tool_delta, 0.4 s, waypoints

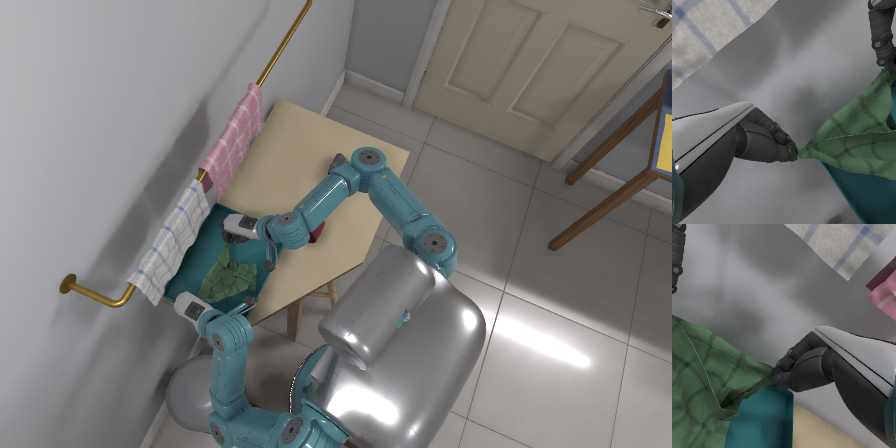R -156 1235 486, -32 95 1, -85 -30 43, 0, tips 14 40 125, 22 50 125, 5 52 125. L -232 1234 306, -18 96 20, 87 25 -43, 0, tips 16 -41 126, 22 -54 126, 5 -46 125. Base. Camera 2213, 9 91 40, 100 -10 0

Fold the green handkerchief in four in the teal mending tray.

R501499470495502498500t502514496i499491497m500496498 L505501472496497489500t501483494i498513495m500503498 B500500500
